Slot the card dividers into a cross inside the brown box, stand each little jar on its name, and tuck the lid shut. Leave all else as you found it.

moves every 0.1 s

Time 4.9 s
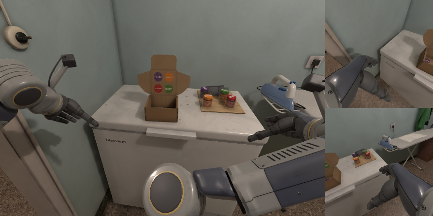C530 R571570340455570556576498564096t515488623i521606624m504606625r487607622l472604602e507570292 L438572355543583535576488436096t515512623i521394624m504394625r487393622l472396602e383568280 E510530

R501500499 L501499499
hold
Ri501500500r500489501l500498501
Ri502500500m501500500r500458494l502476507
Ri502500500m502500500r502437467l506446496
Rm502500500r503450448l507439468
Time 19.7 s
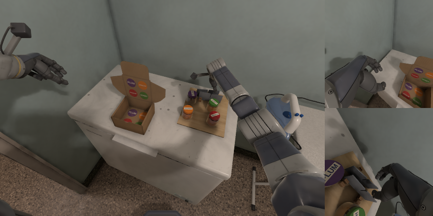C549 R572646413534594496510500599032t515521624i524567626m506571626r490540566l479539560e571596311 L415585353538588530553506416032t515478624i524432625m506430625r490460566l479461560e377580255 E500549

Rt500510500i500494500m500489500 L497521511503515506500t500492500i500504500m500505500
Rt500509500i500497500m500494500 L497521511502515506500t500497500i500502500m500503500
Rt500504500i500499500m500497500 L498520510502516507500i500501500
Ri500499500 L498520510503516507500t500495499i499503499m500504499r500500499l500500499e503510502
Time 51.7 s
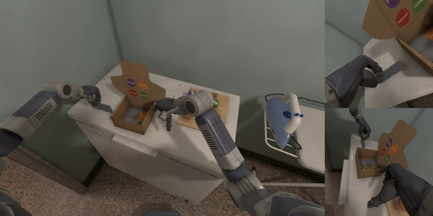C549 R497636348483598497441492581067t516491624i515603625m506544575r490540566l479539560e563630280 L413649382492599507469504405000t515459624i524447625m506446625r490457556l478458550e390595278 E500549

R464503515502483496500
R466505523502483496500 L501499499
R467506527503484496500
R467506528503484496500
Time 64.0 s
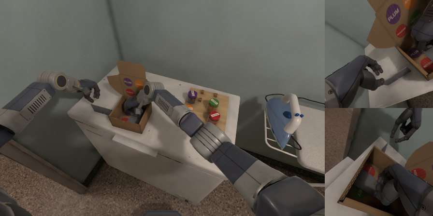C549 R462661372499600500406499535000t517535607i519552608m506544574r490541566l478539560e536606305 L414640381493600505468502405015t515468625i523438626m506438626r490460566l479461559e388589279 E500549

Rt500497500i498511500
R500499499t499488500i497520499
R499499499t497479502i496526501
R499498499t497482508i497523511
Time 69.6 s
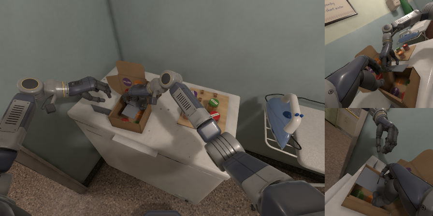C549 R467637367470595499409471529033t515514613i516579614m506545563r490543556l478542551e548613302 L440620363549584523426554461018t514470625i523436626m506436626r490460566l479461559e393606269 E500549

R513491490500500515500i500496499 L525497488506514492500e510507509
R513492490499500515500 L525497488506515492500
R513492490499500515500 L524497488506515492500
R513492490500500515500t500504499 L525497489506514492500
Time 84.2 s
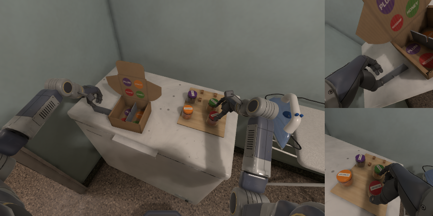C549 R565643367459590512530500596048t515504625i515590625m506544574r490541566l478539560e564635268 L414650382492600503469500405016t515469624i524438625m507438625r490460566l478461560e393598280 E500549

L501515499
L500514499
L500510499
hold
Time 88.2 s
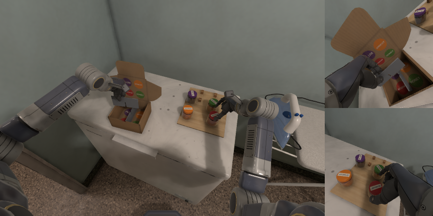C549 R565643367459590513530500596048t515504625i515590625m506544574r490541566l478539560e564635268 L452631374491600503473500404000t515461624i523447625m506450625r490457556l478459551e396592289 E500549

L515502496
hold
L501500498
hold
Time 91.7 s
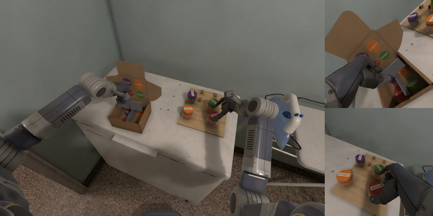C549 R565644367459590512530500596048t515505624i515593625m506544574r490541566l478539560e564635268 L455637375495599511464509407000t514461624i523447625m506449625r490457556l478459551e396597286 E500549

Rt500508500i500493501l500500499 L500516499
Rt500503500i500496500l501500500 L500514500
Rt500508500i500492500l501500499 L501512499
Rt501513499i501487499m500500497r500500497l500500498 L501510499e501502500
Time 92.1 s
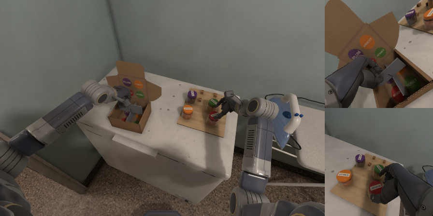C549 R565644367459590512530500596041t515509624i515586625m506544574r490541566l479539559e564635268 L455643375495599512463509407000t514461624i523448625m506449626r490457556l478459551e397601284 E500549

Rt500497500i500501500m500500501r500499500l500500501 L500511498
Rt500493500m500500501r500500501 L499512499
Rl500500501 L500513499
L500513499
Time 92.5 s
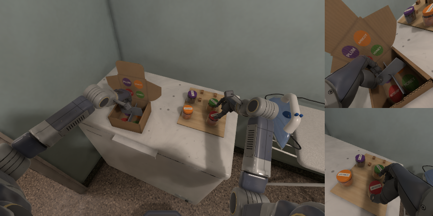C549 R565643367459590513530500596042t515507624i515586626m506544574r490540566l479539560e564635269 L455648375496599512464509407000t514461624i523448625m506449626r490457556l478459551e398602283 E500549

L500513499
L500514499
L500516498
L501514498
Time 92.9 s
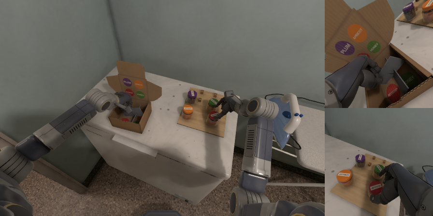C549 R565643367459590513530500596044t515506624i515587625m506544574r490540566l478539559e564635269 L455653375496599512464510407000t514461624i523448625m506449626r490457556l478459551e399605283 E500549

L500511499
L499508499500500501500
L499504499t501487495i499506497m499508495
Lt500495499i500502499m500503499
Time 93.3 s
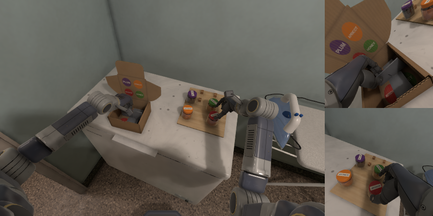C549 R565643367459590512530500596044t515506624i515587625m506544574r490540566l478539559e564635269 L455655375495599513463510408000t514461624i523447625m506449626r490457556l478459551e399606282 E500549

Lt500501500i500499500m500499500
Lt500502500i500498500m500498500
Lt500503500i500497500m500497500
Lt500504500i500496500m500496500
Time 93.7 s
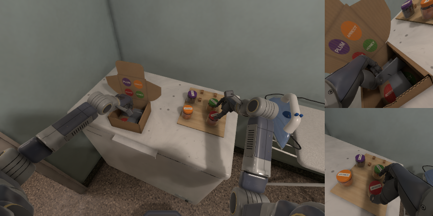C549 R565643367459590512530500596044t515506624i515587625m506544574r490540566l478539559e564635269 L455656375495599512463510407003t514463624i523445625m506446626r490457556l478459551e400606282 E500549

Lt501508500i500493500m500490500r500502504l500500503
Lt501505500i500494500l500501503
Lr500502507l501502506
Lm500499500l500501504
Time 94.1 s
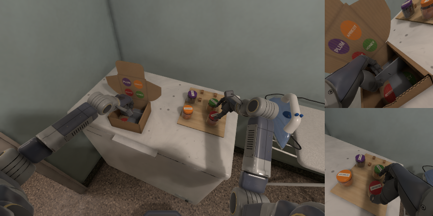C549 R565643367459590513530500596044t515506624i515587625m506544574r490540566l478539559e564635268 L455656375495599512463510407017t514469624i523438625m506437626r490459560l478460555e400606282 E500549

Lr500500504l500500503
Lr500500502l500500502
Lr500500502
Lr500500502
Ll500500501
hold
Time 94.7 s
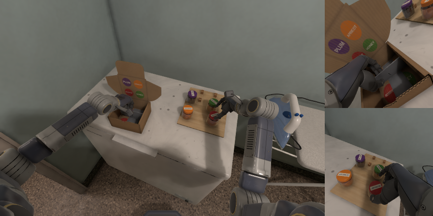C549 R565643367459590512530500596044t515506624i515587625m506544574r490540566l478539559e564635268 L455656375495599512463510407017t515470624i523438625m506437626r490460566l478460559e400606282 E500549

L501498500498498501500
L503497500495496501500l501501501
L503497500494495502500
L503497499495495502500
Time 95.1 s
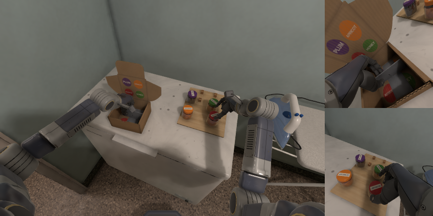C549 R565643367459590512530500596044t515506624i515587625m506544574r490540566l478539559e564635268 L455655375493600506468503405017t515470624i523438625m506437626r490460566l479461560e401604285 E500549

L502498499497497501500
hold
hold
Lt500497501i500503501m501505500
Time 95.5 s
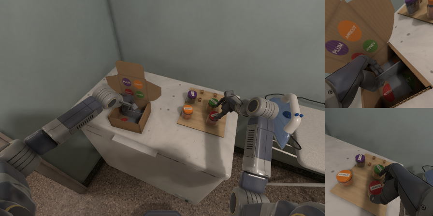C549 R565643367459590513530500596044t515506624i515587625m506544574r490540566l478539559e564635268 L456655375492600503470501404017t515470624i523438625m506437626r490460566l479461560e402604287 E500549

Lt500496501i500504501
Lt500496500i500505500m500506500
Lt500494500i500507500m500506500
Lt500494500i500507500m500506500
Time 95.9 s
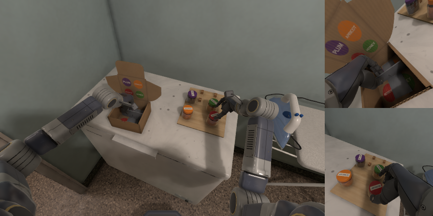C549 R565643367459590512530500596044t515506624i515587625m506544574r490540566l478539559e564635268 L456655375492600503470501405004t515464625i523444626m507445626r490460566l479461560e402604287 E500549

Lt500495500i500507500m500505500
Lt500496500m500502500
L500499499t501492497i499505498m499504498r500500499l500500499
Lt502483494i498507497m499507496r500500497l500500497
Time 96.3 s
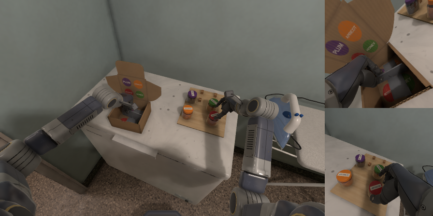C549 R565643367459590512530500596044t515506624i515587625m506544574r490540566l478539559e564635268 L456655375492600503470501405000t514463625i523450626m506448626r490460566l479461559e402603287 E500549

Lt503477490i498508496m499510494
Li499506497r500500497l501500497
L500498499i499506497r500500497l501499497
R499495498 L500494499t504479492
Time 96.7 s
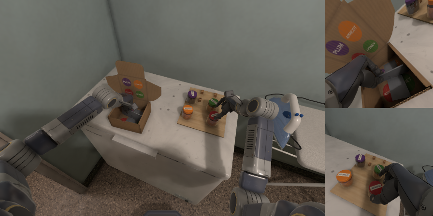C549 R565643367459590512530500596044t515506624i515587625m506544574r490540566l478539559e564635268 L456654375492600503470501405000t514462625i524451625m507448625r491460561l479461555e402603287 E500549

R497490498501499500500 L500488499r500500497l500500498e497491505
R492487497502495499500 L499478499i498505497l500500498
R485486495503492499500 L499470499i498505497r499500497l500500498
R477489494505488499500 L499466499
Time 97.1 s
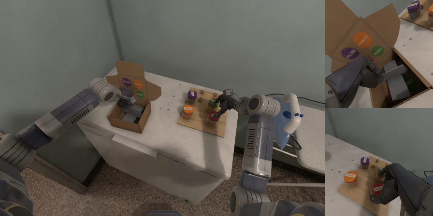C549 R560638366459590512521496598044t515506624i515587625m506544574r490540566l478539559e564635269 L455644375492600503470501404000t514462625i523451625m507448625r490460558l479460553e400599288 E500549

R472494493507485498500 L498465499
R470495493507484498500 L494468500t504479491i498505497r500499498l500499499
R469495493507484499500 L488473501e493484503
R470495493507483499500 L477482502
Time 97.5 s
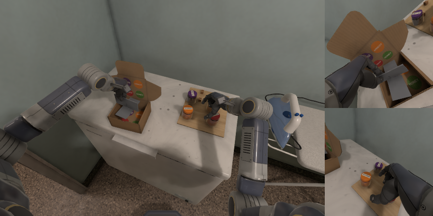C549 R546636363458590512496485599044t515506624i515587625m506544574r490540566l478539559e563636266 L451631376492600503470501405000t514462624i523451625m507448625r490459557l478459552e397592290 E500549

R470496492507483498500 L466490504500499500500i499505497r500498499l500499499
R470495492507484498500 L458496505
R470495493507484499500 L455498506500499500500e489496488
R470495493507484499500 L455499506500498500500e490495489
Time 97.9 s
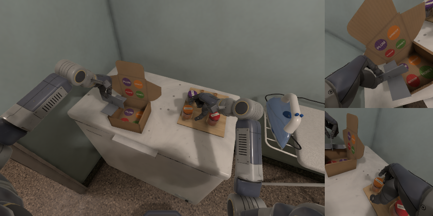C549 R533634360458590511471475593044t515506624i515587625m506544574r490540566l478539559e562636265 L433629378492600503472500404000t514462624i523451625m507448625r490457556l478459551e392591285 E500549

R471496493507484498500 L455500506
R471496493507484498500 L456501505500499501500
R470495493507484499500e504499505 L459502505500499501500
R471495492507484499500 L468508504500499500500
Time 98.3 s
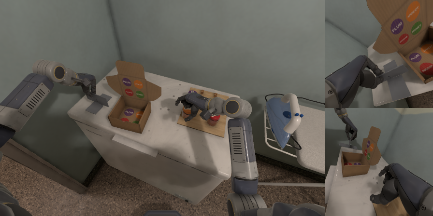C549 R520632357458590510449467580044t515506624i515587625m506544574r490540566l478539559e562636266 L414630380492600502474500404000t514462624i523451625m507448625r490457556l478459551e389590280 E500549

R472496493507484499500 L478516502500499500500
R471496493507484498500 L489523501
R471495493507484498500 L497528500e504510498
R471495492507484499500 L502531499
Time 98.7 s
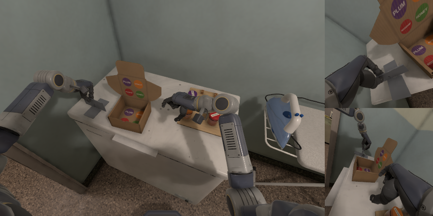C549 R506630353458590509430461560044t515506624i515587625m506544574r490540566l478539559e562635270 L409642381492600502474500403000t514462624i523451625m507448625r490457556l478459551e390594279 E500549

R471495492507484499500 L502528499
R472495493507484499500 L501521498
R474496493506485499500 L501513498
R481497495504489499500 L501505499
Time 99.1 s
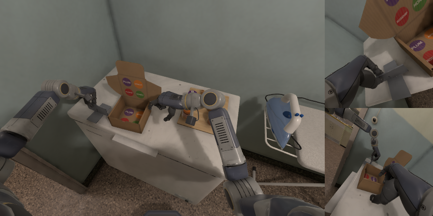C549 R494629350458590508418458539044t515506624i515587625m506544574r490540566l478539559e562632276 L410650381492600502474500403000t514462624i523451625m507448625r490457556l478459551e393599278 E500549

R488497496503493499500
hold
R500499498
hold
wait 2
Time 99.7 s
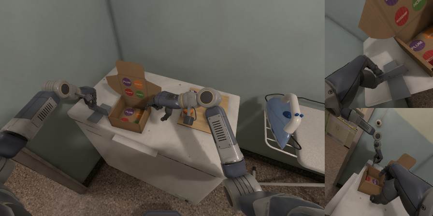C549 R492628350458590508416458535044t515506624i515587625m506544574r490540566l478539559e561632278 L410650381492600502474500403000t514462624i523451625m507448625r490457556l478459551e393599278 E500549

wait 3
Ri501501500m500500501
Rt500496501i502506501m499501512
Rt500489500i505511500m498511532
Rt500487500i506516499m499541546
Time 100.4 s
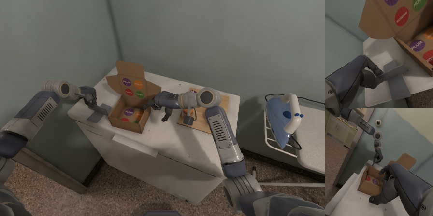C549 R492628350458590508416458535058t515499625i518596626m505548598r490540566l478539559e561632278 L410650381492600502474500403000t514462624i523451625m507448625r490457556l478459551e393599278 E500549

Rt500487498i506510499m501554537 Lt505478491i499504498
Rt500491498i504506498m502544516
Rm502523502
Ri501503499m500512499
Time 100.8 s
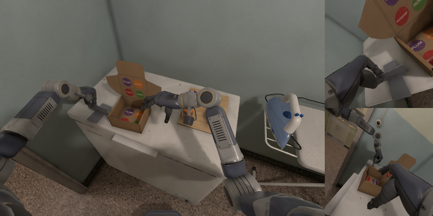C549 R492628350458590508416458535096t515488623i523601626m506601625r490540566l478539559e561632278 L410650381492600502474500403000t514462624i523451625m507448625r490457556l478459551e393599278 E500549

Rm500507500
hold
hold
R505498499500500503500t500507502i500497501m500497500 L501493499
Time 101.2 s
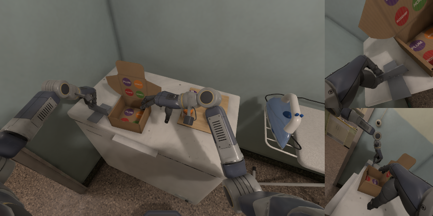C549 R492628350457590508416457535096t515488623i524605624m506606625r490540566l478539559e561632278 L410650381492600502474500403000t514462624i523451625m507448625r490457556l478459551e393599278 E500549

R510497499499500507500t500516502i500488501m500489500 L501486499
R517495498498501511500t500516501i500488501m500488500 L501477499
R524494498498501515500t500511500i500490499m500488500 L502469499e494485504
R527493497498501518500t500509499i500491499m500488500 L502465498e493482504
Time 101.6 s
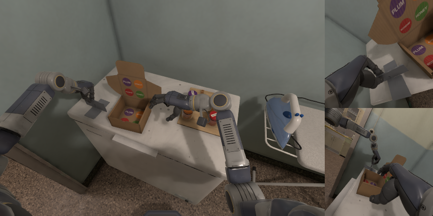C549 R500626350441581506426444537071t515505625i523591625m506592625r490540566l478539559e562633273 L410639381492600502474500403000t514462624i523451625m507448625r490457556l478459551e391595279 E500549

R527493498497502518500t500513500i500489500m500488500 L502465498e495483505
R526492498497502518500t500514500i500487500m500488500 L508469496499502499500e497486505
R526493498498501518500t500511500i500488500m500488500 L516475493498504498500
R526493498498501518500t500509500i500488500m500488500 L526484490496506497500
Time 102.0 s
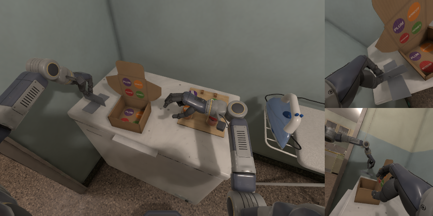C549 R510622349421562505445427541041t515520624i524575625m506576625r490540566l478539559e562636267 L414627379494600501470499404000t514462624i523451625m507448625r490457556l478459551e389589280 E500549

R526493498497501518500t500509500i500488500m500488500 L535491487495509496500
R526494498497501518500t500509500i500490500m500493500 L539495485495510495500
R526494497497502518500t500504499i500498499m500497499 L539496484495510495500e504499507
R525494497497502518500t500501500i500498500m500497500 L540496484495510495500
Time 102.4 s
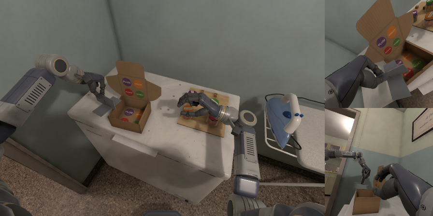C549 R521618349408538505468417546023t515528624i524566625m506567625r490540566l478539559e562636264 L431625373500600493456494410000t514462624i523451625m507448625r490457556l478459551e390589282 E500549

R523494498498501517500t500503499i500498499m500498499 L539495484495509495500
R517495498499500513500t501510497i499494499m500495498r500500498l501500498 L539496485495509495500
R511497498499500508500t500502500i500499500m500499500r500499500l501500500 L540496486494510495500
R505499499499500504500t500506499i500498500m500497500r500500499l500500499 L539494487494510495500e511497515
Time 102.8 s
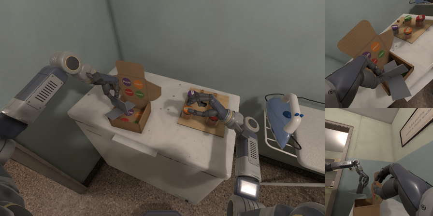C549 R527616349402522505483414549015t515533623i523562625m506563624r490540565l479539559e561637263 L449624367507599485443491418000t514462624i523451625m507448625r490457556l478459551e394590287 E500549

Rt500497501i500502501m500501501r500500501l500500501 L538493489495510495500e512495516
R500499499t501506498i500497499m500497499r500501499l500500499 L537491492495510495500e515496518
Rt500495502i500502501m500501501r500500501l500500501 L537490494495510495500e518497520
L537491494495510495500e519496520
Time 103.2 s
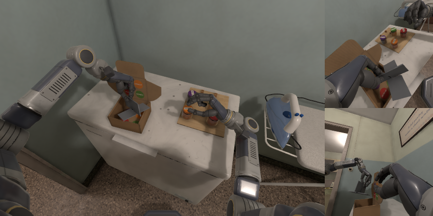C549 R527616349402521505484414549014t516533624i523563625m506562625r490540565l479539559e561637263 L466620364511596476430490429000t514462624i523451625m507448625r490457556l478459551e399588295 E500549

Rt499495502 L537490494495510494500
L536490495495510494500
L536490494495509495500
L537490494495509495500
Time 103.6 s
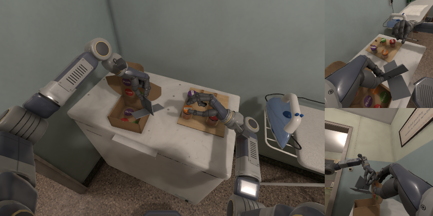C549 R527616349402521505484414549018t515530625i523564626m506563625r490540566l478539559e561637263 L482615361514593466420491441000t515462624i523451625m507448625r490457556l478459551e409587303 E500549

L537491494495510495500e527493518
L536491494495510495500
L533491495495509496500
L524493496496506497500
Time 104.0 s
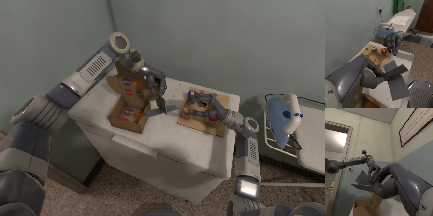C549 R527616349402521505484414549018t515530625i523564626m506563625r490540566l478539559e561637263 L497612359515589457412493454000t515462624i523451625m507448625r490457556l478459551e420584310 E500549

L515495496498504498500
L507498497
hold
hold
hold
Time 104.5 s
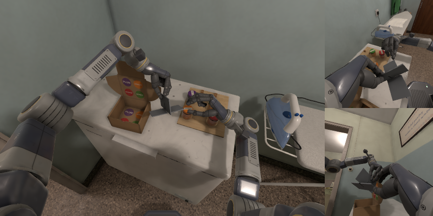C549 R527616349402521505484414549018t515530625i523564626m506563625r490540566l479539559e561637263 L500611359515588456410493456000t515462624i523451625m507448625r490457556l478459551e424584312 E500549

hold
Lt505477491i499503498
R499499499 L498500499
hold
hold
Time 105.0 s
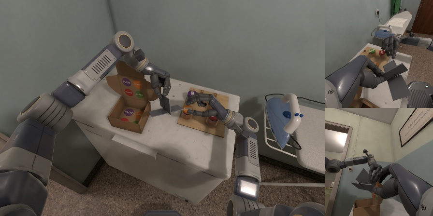C549 R527616349402521505484414549018t515530625i523564626m506563625r490540566l479539559e561637263 L500611359515588456410493456000t515462624i523450625m507448625r490457556l478459551e424584311 E500549

hold
R497502499500500501500
R495504499500499503500
R491504499500499504500
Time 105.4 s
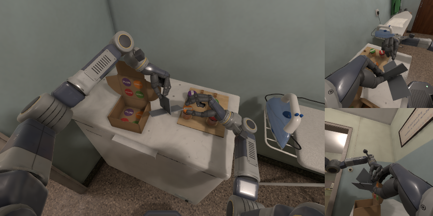C549 R526617349402519504485414549018t515530625i523564626m506563625r490540566l479539559e561637263 L500611359515588456410493456000t515462624i523450625m507448625r490457556l478459551e424584311 E500549

R488504499
R485504499500500501500
R485503499
R487502499
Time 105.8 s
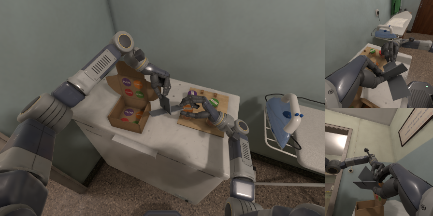C549 R520619349401517504487414549018t515530625i523564626m506563625r490540566l479539559e559637262 L500611359515588456410493456000t515462624i523450625m507448625r490457556l478459551e424584311 E500549

R491501500500500500500
R495500500
hold
hold
Rt500506500i500495500m500496500
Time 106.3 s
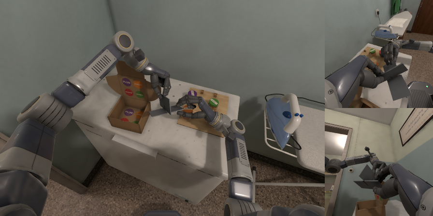C549 R517619349401517503487414549018t515530625i523564626m506563625r490540566l479539559e559637262 L500611359515588456410493456000t515462624i523450625m507448625r490457556l478459551e424584311 E500549

Rt500507500i500494500m500495500
Rt500507500i500494500m500495500
Rt500506500i500494500m500495500
Rt500506500i500494500m500495500
